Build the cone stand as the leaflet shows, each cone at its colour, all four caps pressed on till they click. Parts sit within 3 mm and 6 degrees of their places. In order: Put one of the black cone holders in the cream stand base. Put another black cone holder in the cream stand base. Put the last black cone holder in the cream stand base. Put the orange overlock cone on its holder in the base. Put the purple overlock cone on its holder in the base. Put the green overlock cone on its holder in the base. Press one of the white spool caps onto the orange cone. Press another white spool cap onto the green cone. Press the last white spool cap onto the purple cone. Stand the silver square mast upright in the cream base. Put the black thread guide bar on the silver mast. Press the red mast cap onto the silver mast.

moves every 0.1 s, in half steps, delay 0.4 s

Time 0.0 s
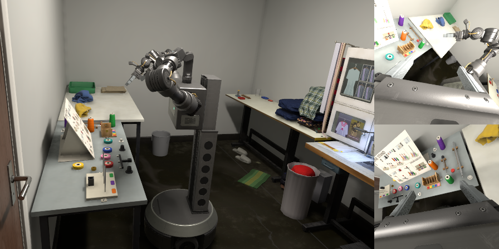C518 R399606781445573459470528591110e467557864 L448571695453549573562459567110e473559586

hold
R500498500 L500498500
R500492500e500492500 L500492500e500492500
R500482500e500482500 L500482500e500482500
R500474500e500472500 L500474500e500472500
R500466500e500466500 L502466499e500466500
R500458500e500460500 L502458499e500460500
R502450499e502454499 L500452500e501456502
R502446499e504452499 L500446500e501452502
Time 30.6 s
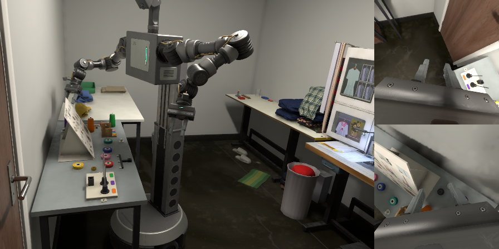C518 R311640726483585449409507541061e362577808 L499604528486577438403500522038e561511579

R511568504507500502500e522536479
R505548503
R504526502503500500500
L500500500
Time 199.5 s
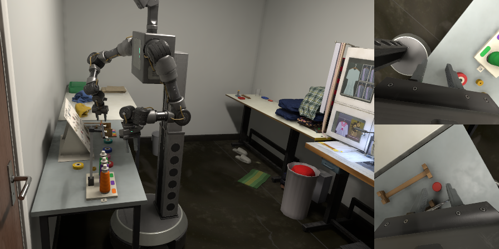C518 R354679772500592539600500500046e342569784 L439668619515598485429500430046e502618647

hold
hold
R499500498500500500471
hold
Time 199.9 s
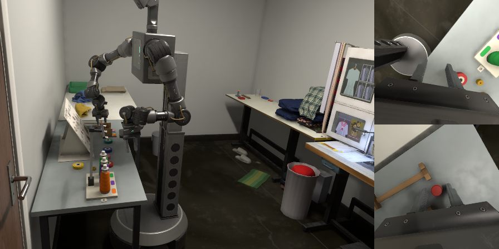C518 R354686773500592539600500500046e344574784 L438668619515598485429500430046e502618647

hold
hold
hold
hold
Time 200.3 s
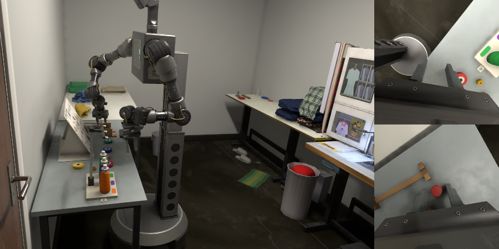C518 R354686774500592539600500500046e344574783 L439668619515598485429500430046e502618647

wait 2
R500472500
R500444497500498500500
R498426481497488500500
R495426463494478499500
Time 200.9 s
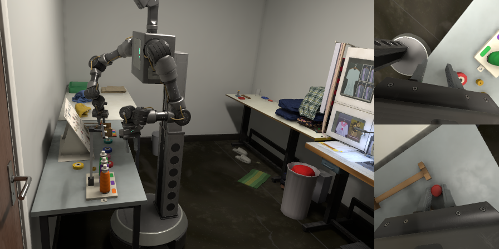C518 R354686773500592539600500500027e344574783 L438668619515598485429500430046e502618647

R491436442493470498500e475462476
R490446428492464496500e474470459
R491454420492460496500e476476452
R491456420490460498500e479478453
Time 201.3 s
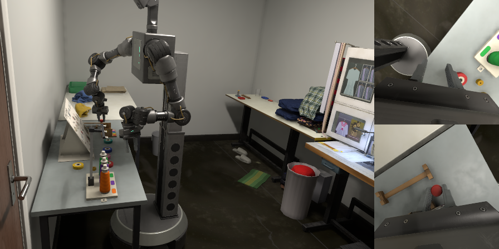C518 R354677772498592538600500503027e342569786 L438668619515598485429500430046e502618647

R491456420492460496500
R491456420492460496500e477466441
R491456420495462497500e474454431
R492456421495462497500e479456434
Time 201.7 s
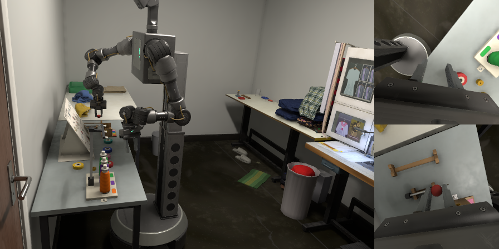C518 R352665758491595531596500527027e337562780 L438668619515598485429500430046e502618647

R493456420495462497500e484462443
R494454424496460495500e488464451
R497452424496460495500e487446438
R497452424496460495500e491440435
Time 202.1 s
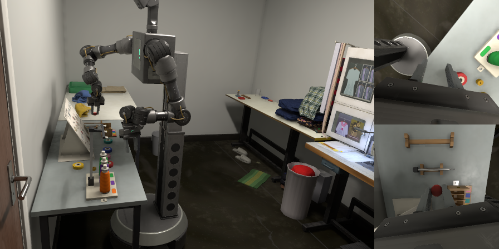C518 R350656742486596523585500553027e332555768 L439668619515598485429500430046e502618647

R497452424497460497500e494446440
R500450425497460497500
R503448428499460498500
R504448429499460498500
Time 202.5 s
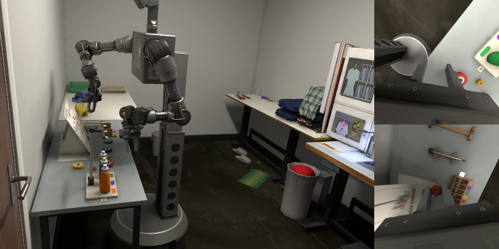C518 R348647726483597515566500575027e329546755 L438668619515598485429500430046e502618647

R504450432500462500500e509440438
R505448431500460500500e513430434
R506446432501460502500
R506446432498460501500
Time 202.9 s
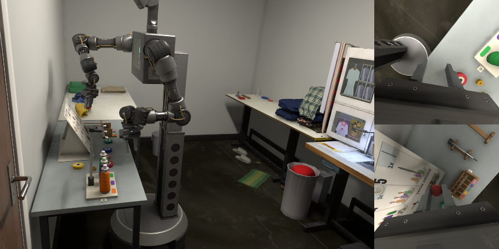C518 R348636710482598509542500591027e329536744 L438668619515598485429500430046e502618647

R502448433500460503500
R499452433500460503500
R495454431498460504500
R492458431498462504500
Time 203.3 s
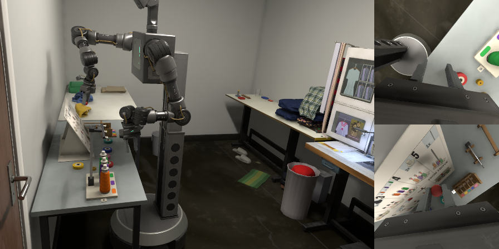C518 R349626696480598504515500599027e331524732 L439668619515598485429500430046e502618647

R489464436498466504500
R488472448498472504500
R492484468498482504500
hold
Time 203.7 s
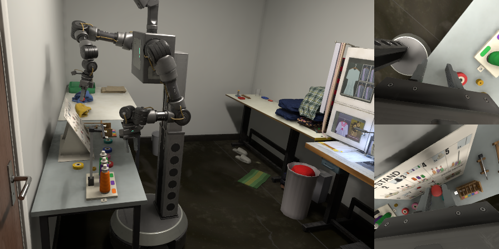C518 R349617684478598498490500599027e333516725 L438668619515598485429500430046e502618647

R500498500
hold
hold
hold
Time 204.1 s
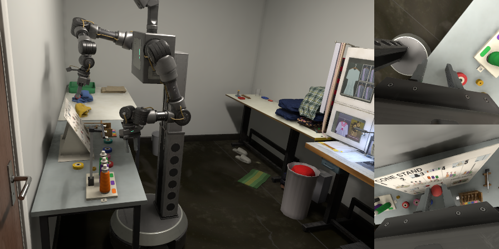C518 R346610671476597492467500594027e335512721 L439668619515598485429500430046e502618647

hold
R498502501
hold
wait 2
B500500502
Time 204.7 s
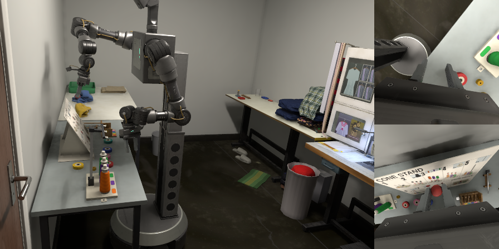C518 R346609671476597491466500594027e335512721 L439668619515598485429500430046e502618647

B500500511
B500500523
B500500536
B500500546
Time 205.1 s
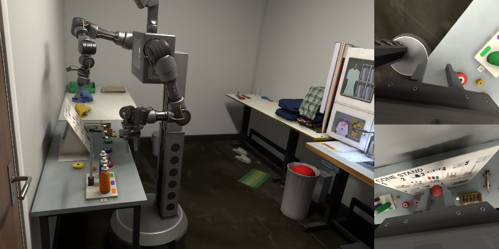C518 R346610671476597491466500594027e335512721 L439668619515598485429500430046e502618647

R503498497 L503500497 B500500556
R503498497 B500500563
B500500569
B500500574
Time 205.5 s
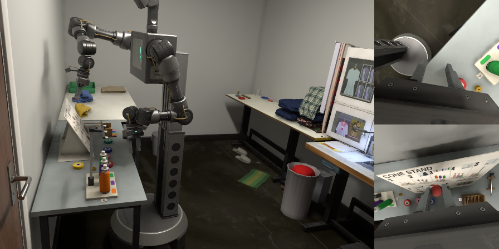C518 R348610662477597489459500591027e334512713 L445668617516598486435500424046e505618649

R500500500 B500500576
B500500576
B500500574
B500500570
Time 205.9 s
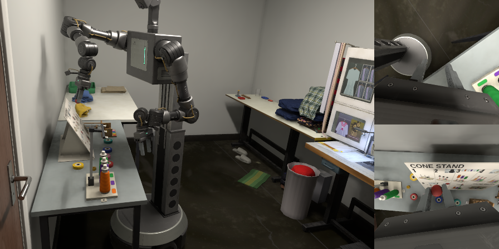C518 R356609643479597486444500583027e334512689 L459668616518598489448500414046e513618658

B500500566
B500500558
B500500548
B500500539
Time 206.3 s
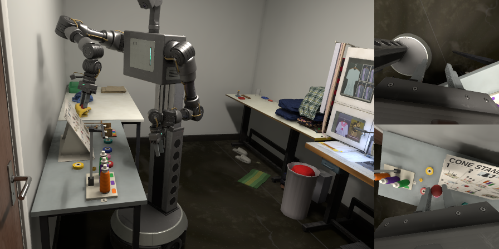C518 R374610618483597481425500566027e339512660 L480668618520598494472500404046e521618671

L498500501 B500500527
R497500503 B500500516
L497500500
hold
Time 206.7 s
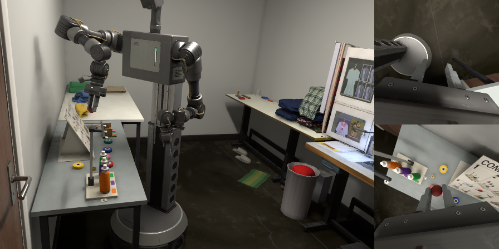C518 R389609604486597478415500552027e348512638 L494668622521598498489500401046e525618683

R498500501
hold
hold
R506494482498490501500
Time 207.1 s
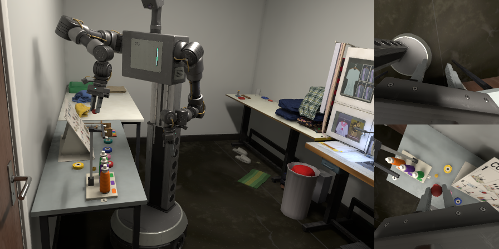C518 R393609602487597478413500549027e352512632 L497668623521598499493500400046e526618686

R511490463497480503500
R514484442494472502500
R518482428493466501500
R517482421491462502500
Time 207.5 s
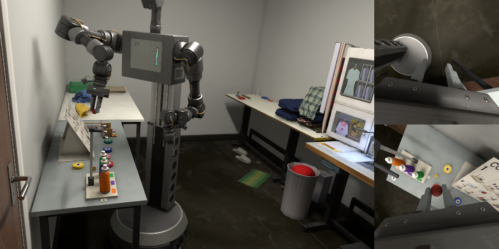C518 R392610602487597478413500549027e351512632 L496668623521598499493500400046e526618686

R517484421491460502500
R517484421490460500500
R517484421492460499500
R517484421492460499500
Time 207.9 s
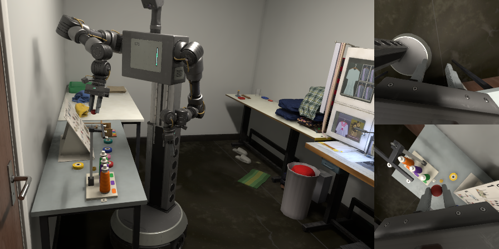C518 R395606589492596472404500529027e353511632 L496668623521598499493500400046e526618686

R520484424492462499500e519496492
R522488435492468499500e521498491
R522494451494476499500
R517510468
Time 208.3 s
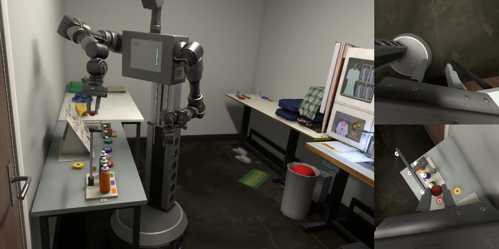C518 R399603573500594465400500501027e355511631 L496668623521598499493500400046e526618686

R509522480499496498500
R502518490
hold
hold
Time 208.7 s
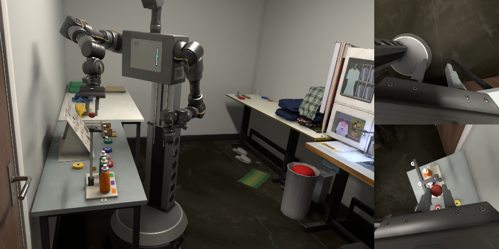C518 R403601560508592462402500480027e359512629 L496668623521598499493500400046e526618686

hold
hold
hold
hold
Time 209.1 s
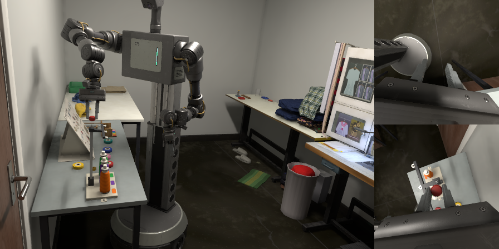C518 R403604558509592462402500479027e361515627 L496668623521598499493500400046e526618686

R502506483
R506512469
R507516471
R504518483
R502520493498500501500
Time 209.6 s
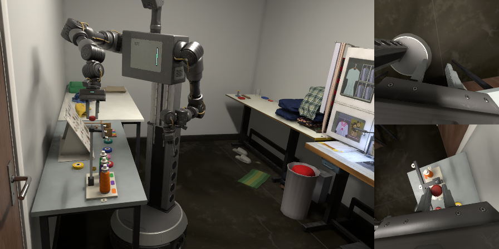C518 R403604558508592462402500479027e361515627 L496668623521598499493500400046e526618686

R500520500
R500514503
hold
R500500500
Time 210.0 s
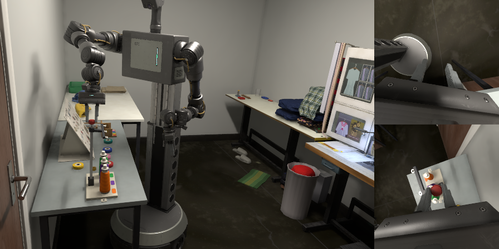C518 R404607553508592462402500479027e365518625 L497668623521598499493500400046e526618686

hold
hold
hold
R500508500
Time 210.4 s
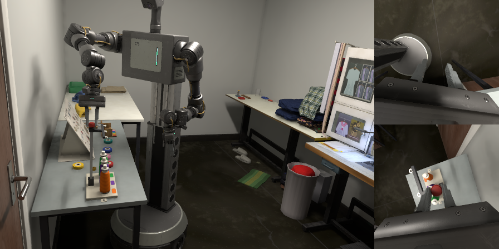C518 R404610553508592461402500479027e365520625 L496668623521598499493500400046e526618686

R500518500
R500522500
R500524503
R500524503
hold
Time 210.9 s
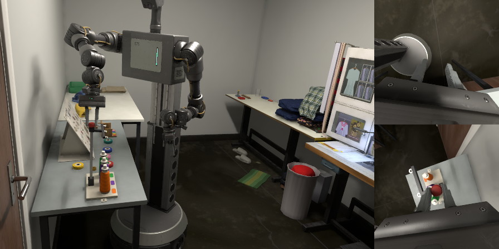C518 R404611553508592462402500479027e365520625 L496668623521598499493500400046e526618686

R500524500
hold
hold
R494508499504504499500
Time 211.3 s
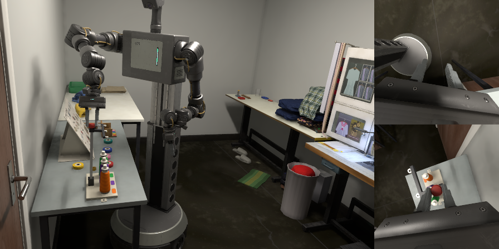C518 R404611553508591460402499480027e365521625 L497668624521598498493500400046e526617686

R490496498504512499500
R489490493503518500500
R493488495502520499500
R497488500500514500500
R500488503498508501500
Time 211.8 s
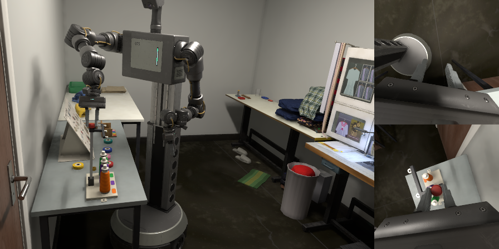C518 R404611553507592460402499480027e365521625 L497668624521598498493500400046e526618686

hold
hold
hold
hold
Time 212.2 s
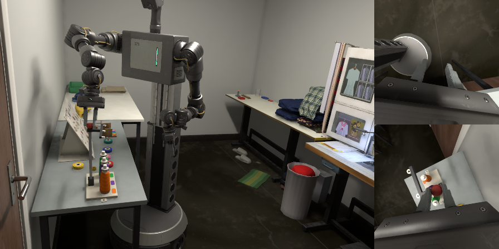C518 R402611552504592462400500491027e366521624 L496668623521598499493500400046e526618686

R500504500500492500500
R500508500500482500500
R500510500500478500500
R498510501500480500500
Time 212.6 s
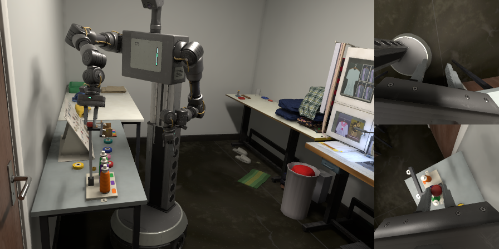C518 R403610552503592461400500493027e366520624 L496668623521598499493500400046e526618686

R500508503498488501500
R500504503498494501515
hold
hold
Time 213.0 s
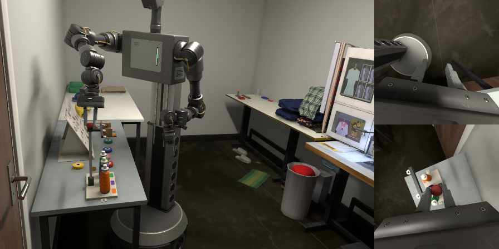C518 R403611552507592462401500483027e365521625 L496668623521598499493500400046e526618686

hold
R500500500
hold
hold
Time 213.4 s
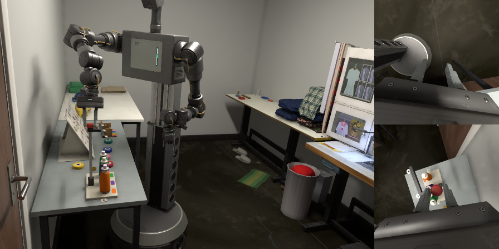C518 R403612553509592462403500477039e364521625 L496668623521598499493500400046e526618686

hold
R498480507
R495460519
R496452545
